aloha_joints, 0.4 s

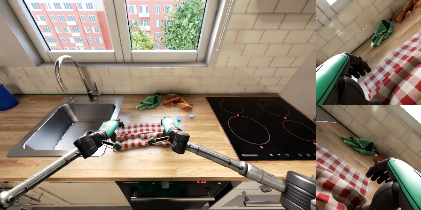R joints 34 34 -66 107 -9 -59 71, 499 -35 198, 36 9 -93, 92 13 37, 64, tips 15 7 124, 21 86 126, 4 86 125, -12 86 122, -28 88 109. L joints 5 51 -32 116 4 -40 52, 481 204 197, 36 -8 -93, -92 14 -37, 64, tips 15 -6 124, 21 -85 125, 4 -86 126, -12 -86 122, -28 -88 109. Torso joints 403. Base. Head 0 39. Camera 90 0 713, 77 0 -64, 0 -100 0
[0.079, 0.895, -0.551, 2.019, 0.063, -0.701, 0.899, 0.67, 0.015, -0.006, 0.124, 0.021, -0.085, 0.125, 0.004, -0.086, 0.126, -0.012, -0.086, 0.122, -0.028, -0.088, 0.109, 0.598, 0.596, -1.161, 1.863, -0.155, -1.023, 1.241, 0.66, 0.015, 0.007, 0.124, 0.021, 0.086, 0.126, 0.004, 0.086, 0.125, -0.012, 0.086, 0.122, -0.028, 0.088, 0.109, 0.403, 0.000, 0.000, 0.000, 0.001, 0.680]

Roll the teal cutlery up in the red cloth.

[0.284, 0.886, -0.628, 1.965, 0.318, -0.862, 0.757, 0.66, 0.015, -0.007, 0.124, 0.021, -0.085, 0.125, 0.004, -0.086, 0.126, -0.012, -0.086, 0.122, -0.028, -0.088, 0.109, 0.719, 0.545, -1.142, 1.790, 0.103, -1.100, 1.097, 0.65, 0.015, 0.008, 0.124, 0.021, 0.086, 0.125, 0.004, 0.086, 0.125, -0.012, 0.086, 0.122, -0.028, 0.088, 0.109, 0.403, 0.000, 0.000, 0.000, 0.003, 0.681]
